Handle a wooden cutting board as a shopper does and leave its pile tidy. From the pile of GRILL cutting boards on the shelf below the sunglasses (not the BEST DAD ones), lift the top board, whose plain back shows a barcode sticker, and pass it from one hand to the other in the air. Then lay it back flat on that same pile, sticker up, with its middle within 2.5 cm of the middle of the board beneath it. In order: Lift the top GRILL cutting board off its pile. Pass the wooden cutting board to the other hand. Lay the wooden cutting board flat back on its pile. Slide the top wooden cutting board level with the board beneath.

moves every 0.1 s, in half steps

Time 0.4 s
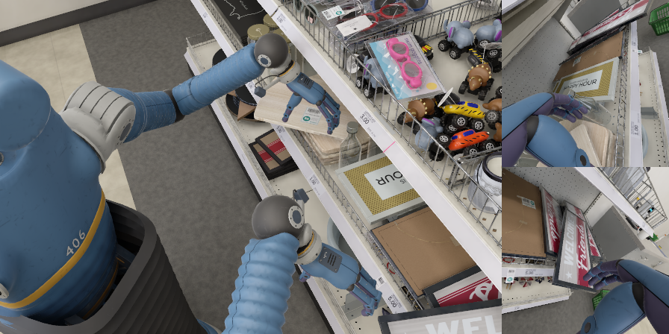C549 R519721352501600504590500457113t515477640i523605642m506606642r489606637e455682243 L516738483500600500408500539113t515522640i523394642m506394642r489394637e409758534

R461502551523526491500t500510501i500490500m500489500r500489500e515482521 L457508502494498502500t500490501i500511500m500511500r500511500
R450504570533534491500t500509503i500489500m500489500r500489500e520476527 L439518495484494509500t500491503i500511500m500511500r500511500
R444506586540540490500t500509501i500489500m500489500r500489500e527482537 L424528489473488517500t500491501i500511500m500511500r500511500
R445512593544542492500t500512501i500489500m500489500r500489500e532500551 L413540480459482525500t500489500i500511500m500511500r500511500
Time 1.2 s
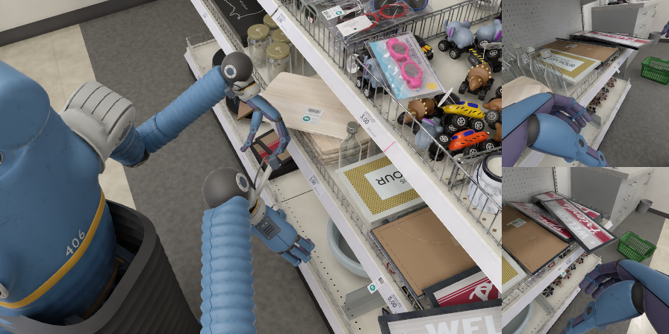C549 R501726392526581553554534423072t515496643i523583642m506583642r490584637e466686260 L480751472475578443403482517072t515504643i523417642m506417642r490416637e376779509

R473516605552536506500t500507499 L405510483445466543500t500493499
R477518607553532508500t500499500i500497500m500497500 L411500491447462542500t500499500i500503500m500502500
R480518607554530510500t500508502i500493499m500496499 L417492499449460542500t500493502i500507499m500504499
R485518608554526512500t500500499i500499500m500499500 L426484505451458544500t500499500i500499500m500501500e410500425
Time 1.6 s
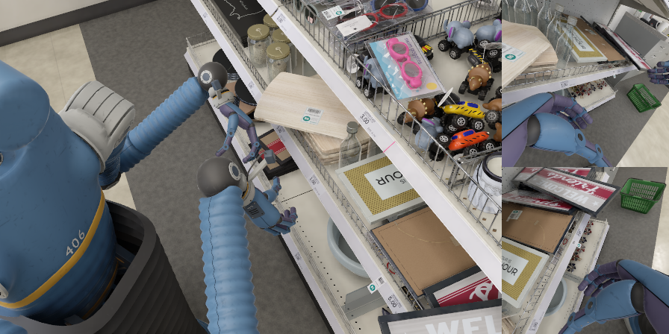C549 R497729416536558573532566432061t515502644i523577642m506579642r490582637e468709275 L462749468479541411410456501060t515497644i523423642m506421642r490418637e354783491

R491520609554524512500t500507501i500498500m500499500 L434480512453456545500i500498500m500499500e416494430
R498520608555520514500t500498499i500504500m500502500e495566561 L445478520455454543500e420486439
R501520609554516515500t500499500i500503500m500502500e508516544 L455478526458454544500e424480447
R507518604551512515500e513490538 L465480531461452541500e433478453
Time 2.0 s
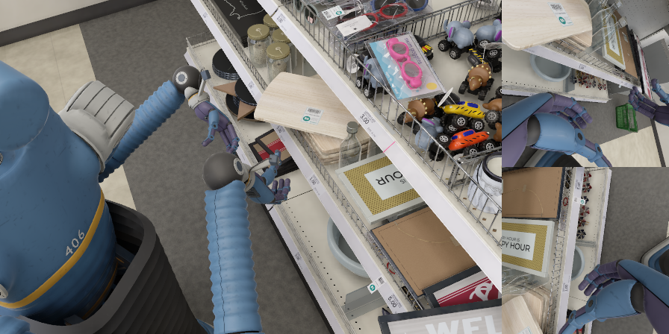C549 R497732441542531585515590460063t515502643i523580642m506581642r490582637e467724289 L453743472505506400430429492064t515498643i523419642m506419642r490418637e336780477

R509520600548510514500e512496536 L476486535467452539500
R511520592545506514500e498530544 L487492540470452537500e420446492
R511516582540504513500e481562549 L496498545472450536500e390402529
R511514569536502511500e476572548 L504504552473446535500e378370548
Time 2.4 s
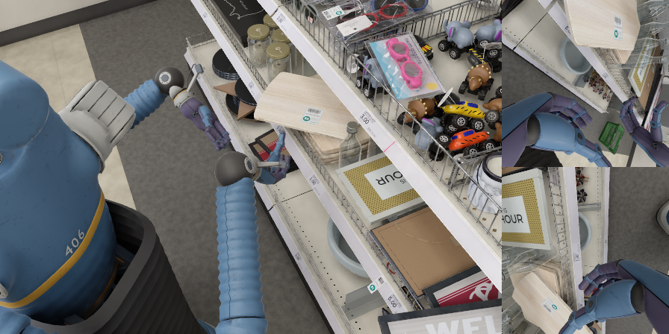C549 R499735461545508589503599490064t515502643i523581642m506581642r490582637e467730299 L453741482542490410457411490064t515498643i523419642m506419642r490418637e318768474

R508508551525502507500e477556537 L511512559475440533500e392360553
R505504531515500504500 L519520566479436533500e419378542
R504500512508500501500 L528528574480434530500e455430521
L533534582482430526500e482468509
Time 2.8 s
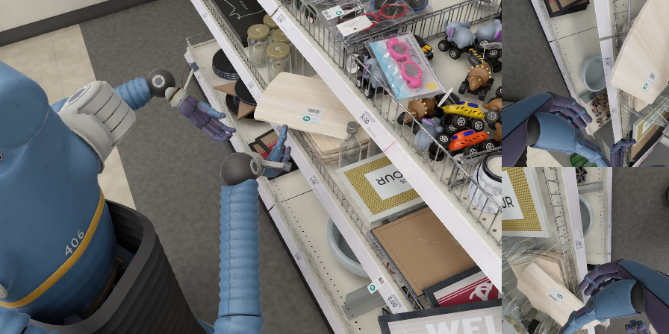C549 R501736467545500589500600500064t515502643i523581642m506581642r490582637e463738304 L460747499580492440483402491064t515498643i523419642m506419642r490418637e300744482

L537534587484426522500e493486508
L535532588486426518500e508512501
L531526582490432513500e526542491
L527522570490442507500
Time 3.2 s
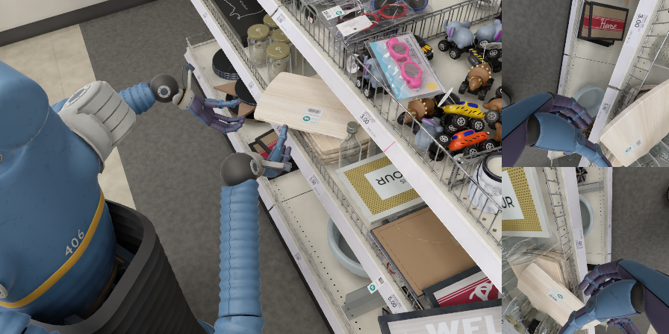C549 R501736467545500589500600500064t515502643i523581642m506581642r490582637e463738304 L468754520599498487498400497064t515498643i523419642m506419642r490418637e301745482

L520514550494456505500
L511506532495472504500
R497496500 L505500514498486501500
hold
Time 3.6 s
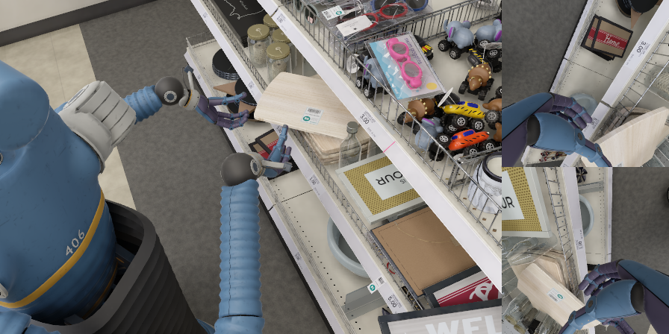C549 R501736467545500589500600500064t515502643i523581642m506581642r490582637e463738304 L470756527600500505500400500064t515498643i523419642m506419642r490418637e307754479

hold
L499496498500500500500
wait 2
R497494500 L497496500
R496492498 L496494498
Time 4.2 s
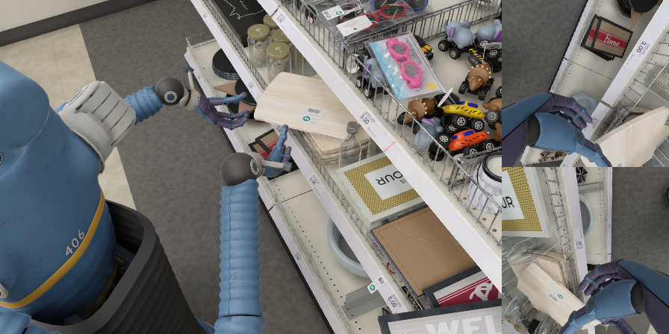C549 R501736467545500589500600500064t515502643i523581642m506581642r490582637e463738304 L470756527600500505500400500064t515498643i523419642m506419642r490418637e307755479

hold
R497496500
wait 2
L508496501t500497500i500503500m500503500r500503500
L520498500t500495501i500505500m500505500r500505500
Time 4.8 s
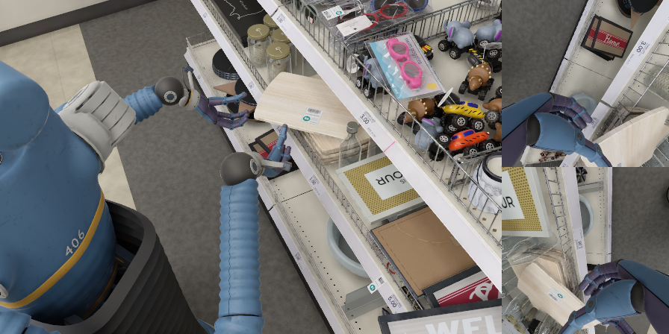C549 R500736467545500589500600500064t515502643i523581642m506581642r490582637e463738304 L471756527600500505500400500063t515497643i523420642m506420642r490419637e307755479

L538500501t500495501r500505500
L554500502t500495500i500505500m500505500r500505500
L572498504t500496500i500505500m500505500r500505500
L580496503t500496500i500505500m500505500r500505500e579540553
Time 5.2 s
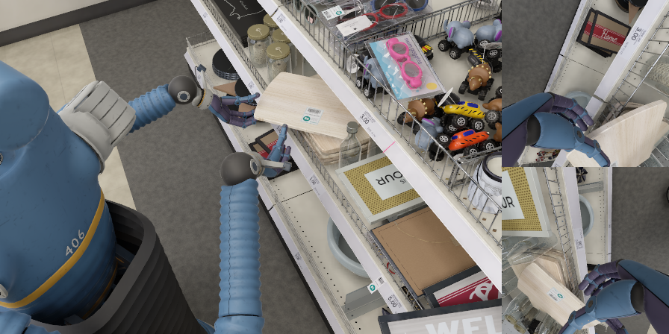C549 R500736467545500589500600500064t515502643i523581642m506581642r490582637e463738304 L482757528600500505500400500049t515490644i523427642m506426642r490425637e318762486

L574496502t499495500i500505500m500505500r500505500e576532548
L563496501t499495500i500505500m500505500r500505500e567528537
L544496502t500495500i500505500m500505500r500505500e551522525
L527494500t500495500i500505500m500505500r500505500e532514516
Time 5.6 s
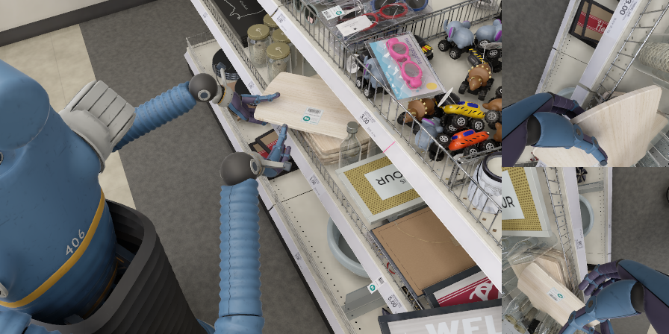C549 R500736467545500589500600500064t515502643i523581642m506581642r490582637e463738304 L496757529600500505500400500036t515484644i523433642m506433642r490432637e332768495

L512494499t500495500i500505500m500505500r500505500e516506508
Lt500495500i500505500m500505500r500505500
Lt500495500i500505500m500505500r500505500
Lt500495500i500499500m501500500r500505500
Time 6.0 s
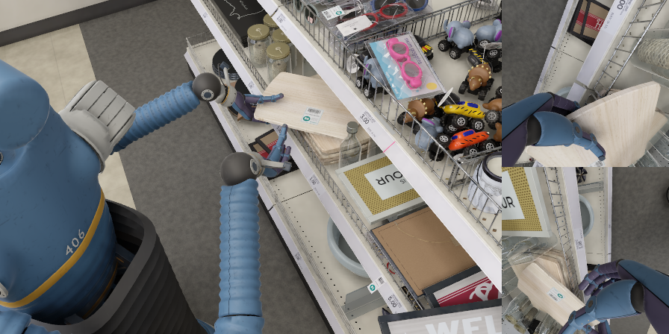C549 R500736467545500589500600500064t515502643i523581642m506581642r490582637e463738304 L498757529600500505500400500025t515478644i523438642m506438642r490438638e334769496

Lt500495500i500499500m500499500r500502500
Lt500495500r500500499
Lt500493500i499506499m500504499r500502499
Lt501485500i499511497m500506498r500503499
Lt501478498i498514495m500508497r500504499
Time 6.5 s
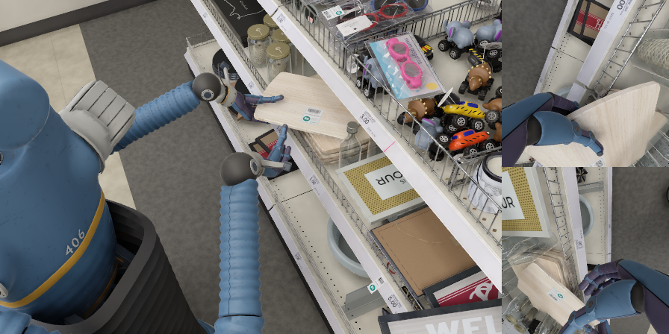C549 R501736467545500589500600500064t515502643i523581642m506581642r490582637e463738304 L498757529600500505500400500018t515471645i523439642m506438642r490438638e334768496

Lr500504499
Lt501481498i498514495m500509497r500505498
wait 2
Lm499509497
hold
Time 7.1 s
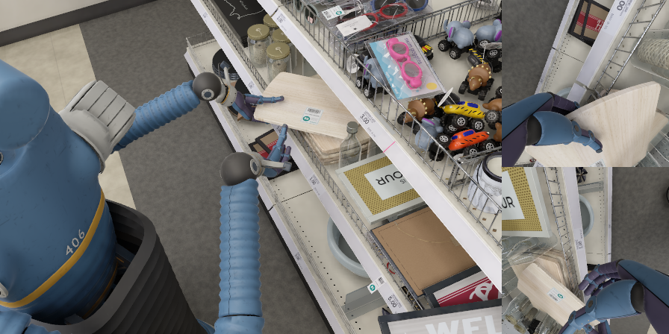C549 R501736467545500589500600500064t515502643i523581642m506581642r490582637e463738304 L498757529600501505501400500013t515468645i523439642m506439642r489439637e334768496

hold
hold
L497490500
L496482501499500496500
L498470501500502493500
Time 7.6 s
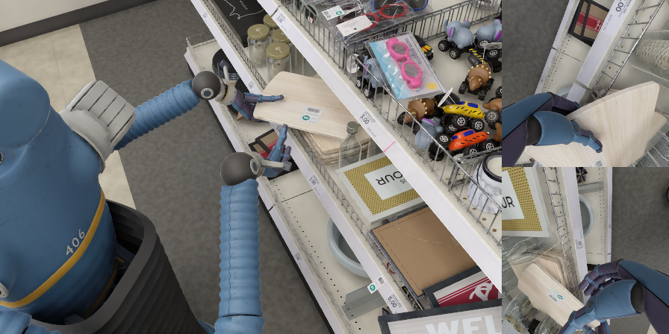C549 R501736467545500589500600500064t515502643i523581642m506581642r490582637e463738304 L498755529600501505501400500014t515468645i523439642m506438642r489438637e334768497

L498462501500506493500
L498454504500512493500
L497450510500520493500
L500452513500528493500
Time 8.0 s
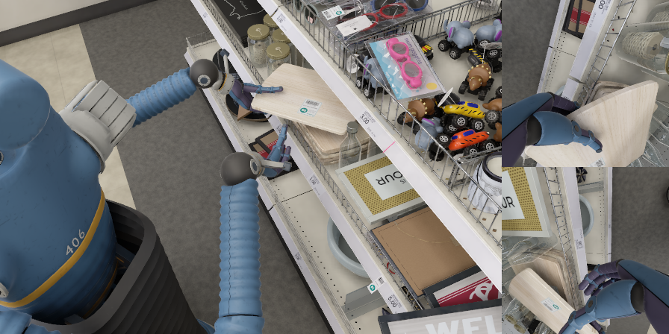C549 R500736467545500589500600500064t515502643i523581642m506581642r490582637e463738304 L498746530600499494499400500014t515467645i523439642m506438642r489438637e333762504

L502460516498532494500
L503464518498534494500
L506468518499536496500
L509470518499536496500r500504499
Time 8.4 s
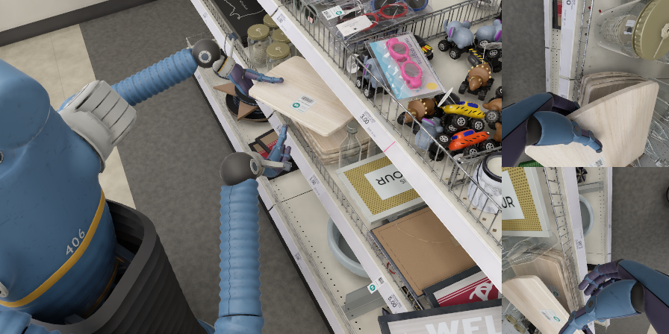C549 R501736467545500589500600500064t515502643i523581642m506581642r490582637e463738304 L499740533595498468498400501014t515467645i523439642m506438642r489438637e334751516

L511474519499536496500
L516478518499536496500
L517482517498534497500
L516484515498530497500
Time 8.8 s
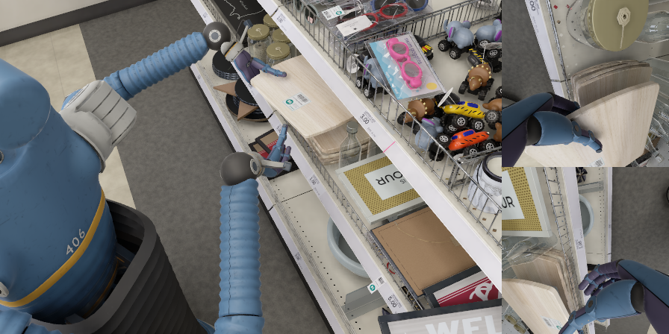C549 R501736467545500589500600500064t515502643i523581642m506581642r490582637e463738304 L502737535584498445498400501014t515467645i523439642m506438642r489438638e342746527

L514486512496526495500
L509490508496518495500
L505492504496512495500
L501494502
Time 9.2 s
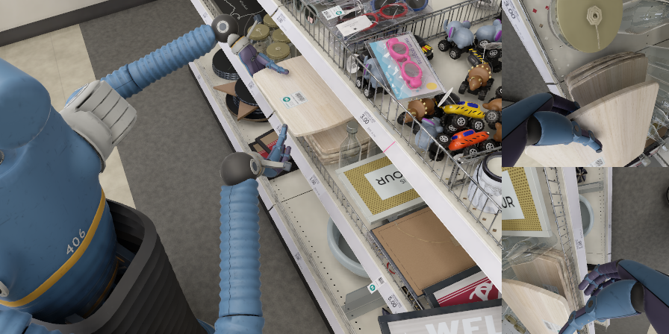C549 R500736467545500589500600500064t515502643i523581642m506581642r490582637e463738304 L504736537576496435497400502014t515467645i523438642m506438642r489438638e349745532

hold
hold
hold
R502496506t500501500i500498500m500498500r500498500
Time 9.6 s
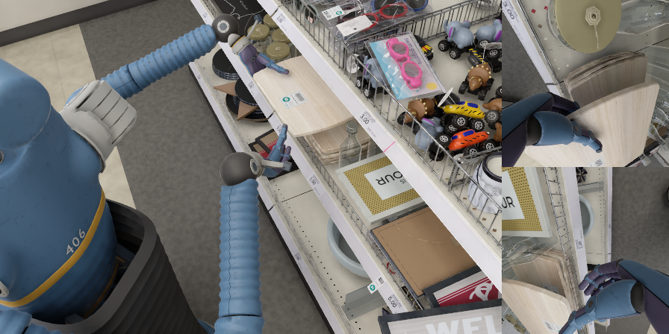C549 R501736467545500589500600500064t515502643i523581642m506581642r490582637e463738304 L504736537576496435497400502014t515467645i523438642m506438642r489438638e350745532

R509496516500498497500t500504500i500495500m500495500r500495500
R519496533502498496500r500495500
R527496547502498496500t500505500i500495500m500495500r500495500
R531494559t500505500i500495500m500495500r500495500
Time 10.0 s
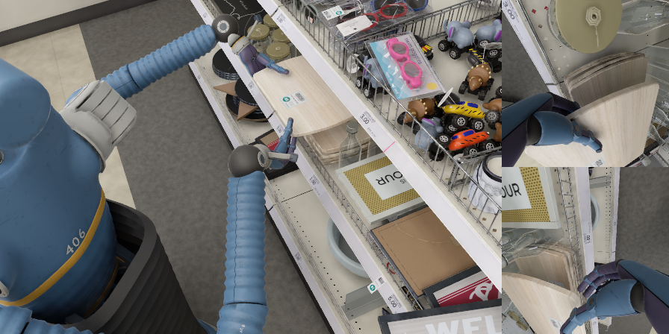C549 R506736475544498590502600501052t515508644i523575642m506575642r490576637e464737310 L504736537576496435497400502014t515467645i523438642m506438642r489438638e349745532

R534492567500498497500t500505500i500495500m500495500r500495500e515480571
R532494563t500505500i500495500m500495500r500495500e514478569
R526494555t499505500i500495500m500495500r500495500e509484563
R516494538t499505500i500495500m500495500r500495500e504490549
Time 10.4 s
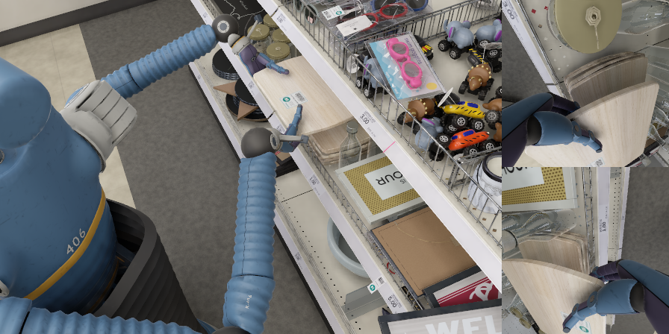C549 R512735489543497590503600502038t515516644i523568642m506569642r490570637e467734323 L504736537576496435497400502014t515467645i523438642m506438642r489438638e349745532

R509494523t499505500i500495500m500495500r500495500e502494533
R503494510t500505500i500495500m500495500r500495500e500496520
Rt500505500i500495500m500495500r500495500e500500513
Rt500505500i500495500m500495500r500495500 L499494498
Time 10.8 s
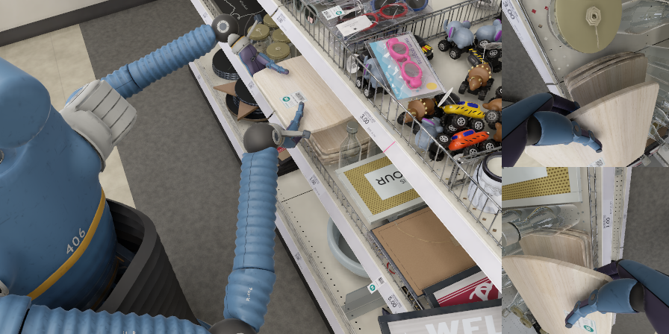C549 R513735491543497590503600501026t515522644i523563642m506563642r490563637e467733326 L504736537576496435497400502014t514467645i523439642m506438642r489438638e349745532

Rt500501500i500499500m501500500r500495500
Rt501508500i499496498m500498499r500498500
Rt501517500i499492497m500496498r500497499
Rt501524499i498488496m499494497r500496498
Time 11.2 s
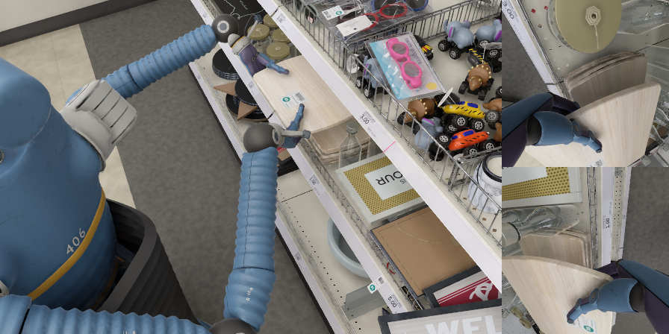C549 R513735491543498590503600501018t515529645i523562642m506562642r490562638e467733327 L504736537576496435497400502014t514467645i523439642m506438642r489438638e349745532

Rt501518499m500493497r500495498
Rt501517498i498485495m500490497r500494498 L497494500496500498500
hold
hold
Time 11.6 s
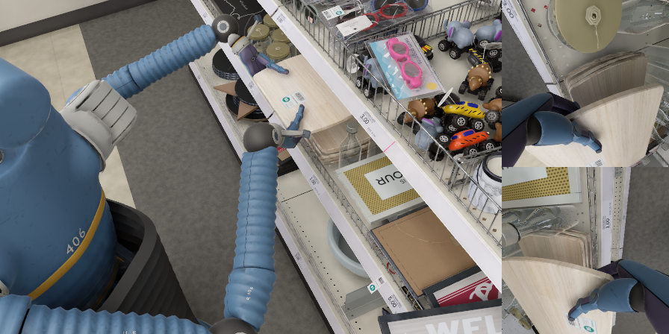C549 R513735491543498590503600500015t514531645i522560642m506561642r489562638e467732327 L504736537576495435497400503013t514467645i523439642m506438642r489437638e350745532

Rt502517498
hold
R498494497
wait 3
L497496500500500500500t502491499i499507498m500505498r500502500
Lt501500500i500501500m500501500r500501500
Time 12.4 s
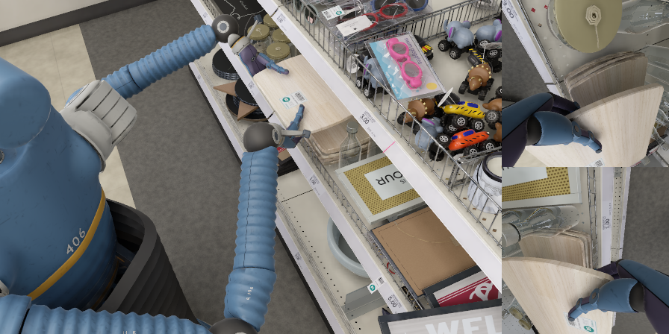C549 R513735491543499590503600500015t514531645i523560642m506561642r489562638e467732327 L504736537576496435497400502014t514467645i523439642m506438642r489437638e349745532

L496496501t500501500i500499500m500499500r500499500
hold
L497496500t500499500i500499499m500499499r500498500
Lt500500501m500499499
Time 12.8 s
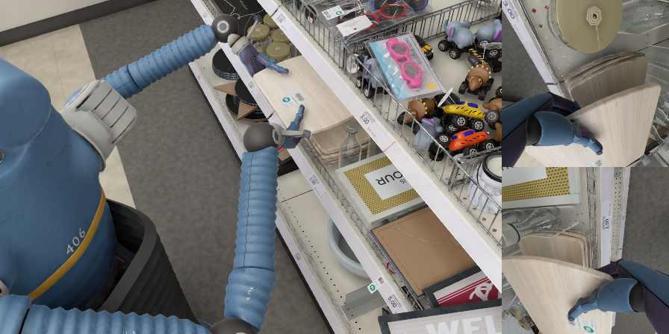C549 R513735491543499590503600500015t515531645i523560642m506561642r489562638e468732326 L504736537576496435497400503018t514470645i523437642m506436643r489436638e349745532

Lt500505501i500496500m500495500r500495500
Lt500515500i500492500m500492500r500493499
Lt501518498i500489500m500490500r500490499
Lt501517498i500489500m500490500r500490500
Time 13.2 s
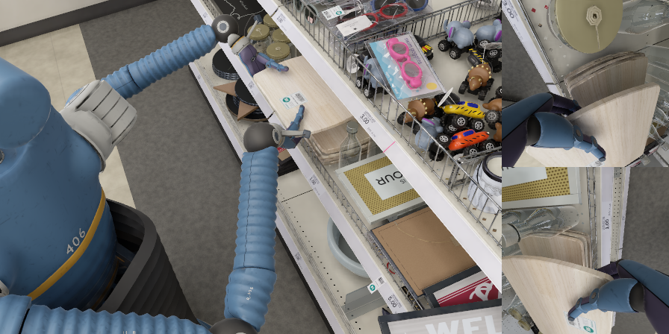C549 R513735491543499590503600500015t515531645i523561642m506561642r489562638e468732326 L504736537576495435497400503039t514483646i523429642m506428642r489429637e349745532

Lt501511498
Ri499487496 Li500497500m500497500
Li500501500m500501500r501500500
Li500501500
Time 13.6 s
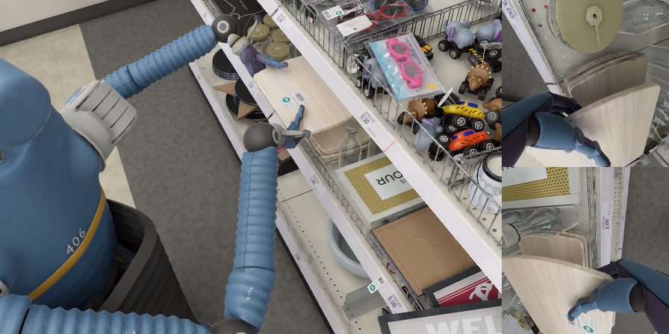C549 R513735491543499590503600500015t515531645i523561642m506561642r489562638e468732326 L504736537576495435497400503055t515493644i523423642m506422642r489422638e349745532

hold
L497496500
L496496501
hold
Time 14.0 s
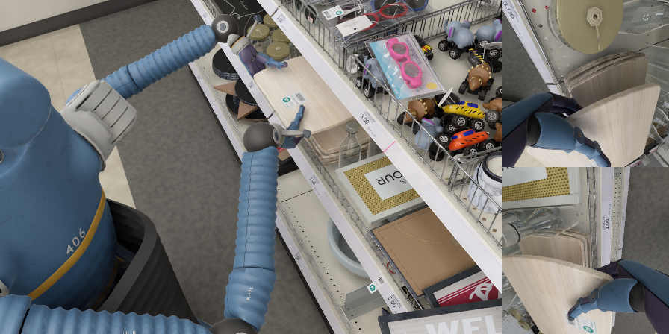C549 R513735491543499590503600500015t515531645i523561642m506561642r489562638e468732326 L504736537576495435497400503055t515493644i523423642m506424642r490422638e349745532

L492496503
L487496510
L476496518
L463494530
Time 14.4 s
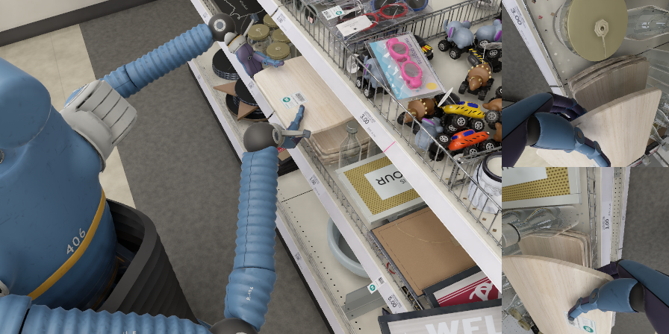C549 R513735491543499590503600500015t515531645i523561642m506561642r489562638e468732326 L500736540576496435497400503055t515493644i523423642m506424642r490422638e348745531

L448494541
L440496550
L433496554
L432496556
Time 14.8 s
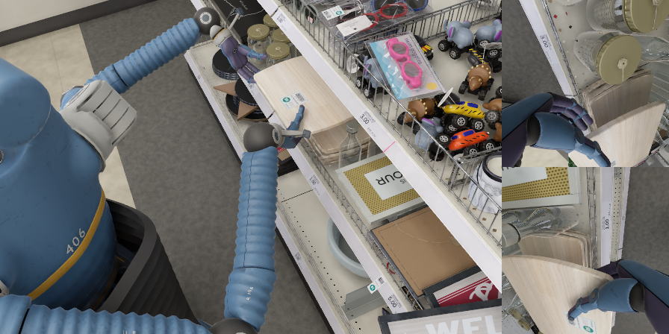C549 R513735491543499590503600500015t515531645i523561642m506561642r489562638e468732326 L487736551576496435497400503055t515493644i523423642m506424642r490422638e341743528

L436496555
L446496545
L458496534
L469496523
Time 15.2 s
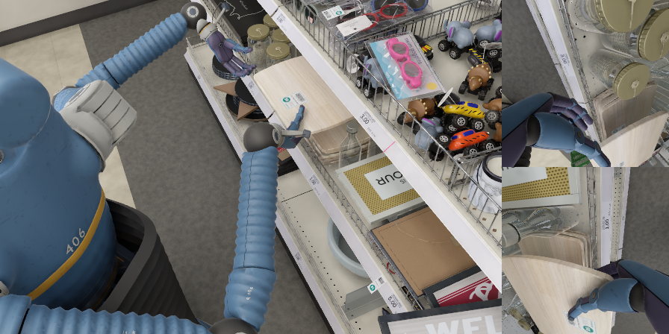C549 R513735491543499590503600500015t515531645i523561642m506561642r489562638e468732326 L477736560576495435497400503055t515493644i523423642m506424642r490422638e336741526

L482496513
hold
hold
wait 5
R497500500
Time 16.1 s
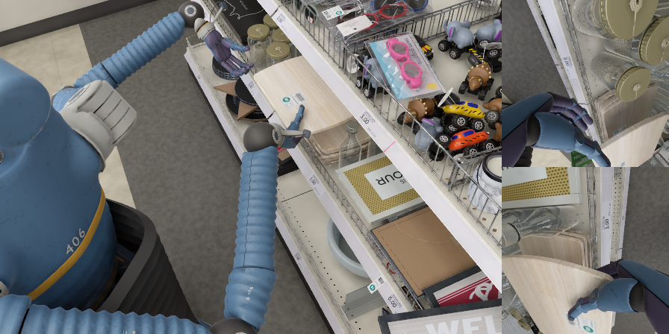C549 R513735491543499590503600500015t515531645i523561642m506561642r489562638e468732326 L475736561576495435497400503055t515493644i523423642m506424642r490422638e335741526

R497510500504502499500
R499526498504504499500 L499496498
R499540498504504502500
R497552500504504502500
